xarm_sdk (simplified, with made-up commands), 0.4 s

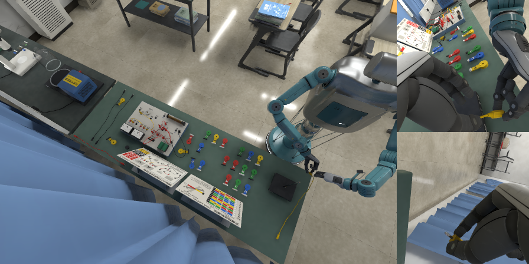R 498 -6 131, 77 28 -57, -35 94 0, 1, tips 16 34 125, 16 58 125, 6 44 66. L 531 22 218, -17 -16 -97, -18 98 -13, 25, tips 15 -27 125, 24 -66 125, 6 -67 125. Base. Camera 1006 -517 1378, -32 -21 -92, -46 89 -5
right.set_servo_cartesian([498.3, -6.2, 130.8, -180.0, 55.0, -159.6])
right.set_gripper_position(12)
right.move_thumb(15.6, 34.5, 124.7)
right.move_index(16.1, 57.9, 125.0)
right.move_middle(6.4, 43.8, 66.2)
left.set_servo_cartesian([530.8, 22.1, 218.2, -172.6, -11.4, -171.1])
left.set_gripper_position(219)
left.move_thumb(14.6, -26.7, 124.7)
left.move_index(23.7, -66.4, 125.3)
left.move_middle(6.5, -66.5, 125.4)
base.move(0.0, 0.0, 0.0)

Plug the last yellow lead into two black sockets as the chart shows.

right.set_servo_cartesian([498.3, -6.0, 130.4, -180.0, 54.8, -159.7])
right.set_gripper_position(0)
right.move_thumb(15.9, 40.2, 122.7)
right.move_index(16.7, 53.4, 123.6)
right.move_middle(6.4, 43.8, 66.0)
left.set_servo_cartesian([530.8, 22.1, 218.1, -172.6, -11.4, -171.1])
left.move_thumb(14.7, -27.1, 124.7)
left.move_index(23.7, -66.3, 125.3)
base.move(-0.1, -0.1, 0.0)
